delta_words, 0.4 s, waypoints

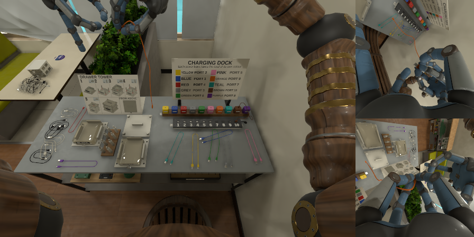R -175 193 508, -73 68 1, -45 -49 75, 10, tips 0 -15 179, 16 0 179, 0 15 179, -15 0 179. L -248 197 533, 67 74 0, 1 0 100, 40, tips 0 30 163, 146 0 158, 0 -30 163, -146 0 157. Base. Head 0 54. Camera 884, 0 81 58, 100 0 0

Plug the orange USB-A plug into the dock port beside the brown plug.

R right 1 away 1 tipnear 1 cw 1 tipright 1 close 10t500504498i495498497m498495497r507502496 L right 4 down 54 away 5 tipnear 11 ccw 12 tipright 5 open 1i500500500m500500500r500500500 B500500500 E500500
